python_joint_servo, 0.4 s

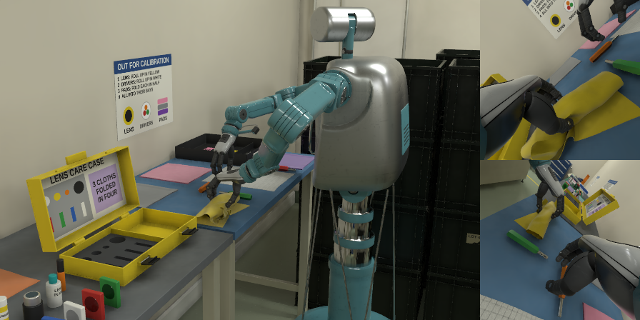R joints 75 3 -87 73 77 -49 -12, 461 133 893, 0 0 -100, 17 99 0, 44, tips 15 18 124, 21 76 125, 4 76 125. L joints 16 87 -64 132 -26 -48 107, 372 347 861, 31 0 -95, -95 0 -31, 37, tips 15 -21 124, 21 -73 125, 4 -72 125. Torso joints 326. Base. Camera -371 1905 1462, 38 -89 -26, -92 -40 1
right.servo_j([1.315, 0.045, -1.518, 1.278, 1.344, -0.863, -0.217])
right.gripper.move(0.044)
right.move_thumb(0.015, 0.018, 0.124)
right.move_index(0.021, 0.076, 0.125)
right.move_middle(0.004, 0.076, 0.125)
left.servo_j([0.287, 1.514, -1.112, 2.311, -0.453, -0.836, 1.860])
left.gripper.move(0.037)
left.move_thumb(0.015, -0.021, 0.124)
left.move_index(0.021, -0.073, 0.125)
left.move_middle(0.004, -0.072, 0.125)
torso.move(0.326)
base.move(0.000, 0.000, 0.000)

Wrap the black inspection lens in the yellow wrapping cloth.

right.servo_j([1.316, 0.044, -1.518, 1.276, 1.344, -0.863, -0.218])
left.servo_j([0.157, 1.454, -1.181, 2.241, -0.966, -1.008, 2.163])
left.gripper.move(0.018)
left.move_thumb(0.016, -0.034, 0.122)
left.move_index(0.021, -0.065, 0.124)
left.move_middle(0.004, -0.068, 0.124)
